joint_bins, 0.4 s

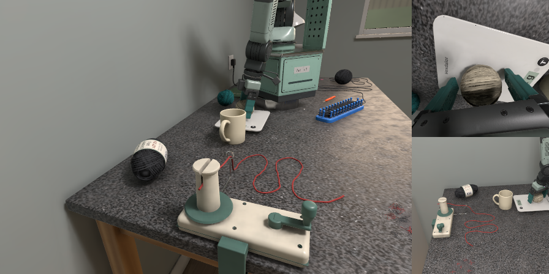R joints -52 51 -12 143 8 -16 57, 242 114 793, 17 -12 -98, 35 94 -5, 94. Camera 682 865 1069, -31 -86 -41, -93 37 -5

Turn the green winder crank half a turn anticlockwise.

129 97 115 131 122 154 117 255
